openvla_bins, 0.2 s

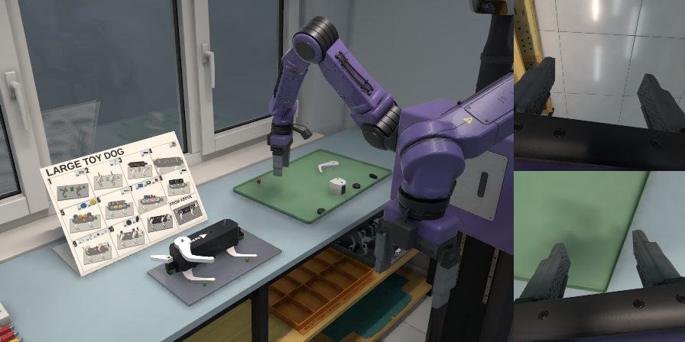R 81 -11 1526, 1 92 40, -34 38 -86, 72. L 237 168 710, 1 91 41, 60 32 -73, 94. Base. Camera 1461, -1 -91 -41

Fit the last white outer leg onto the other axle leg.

156 112 163 127 113 123 194 128 128 128 128 128 128 255 128 128 128
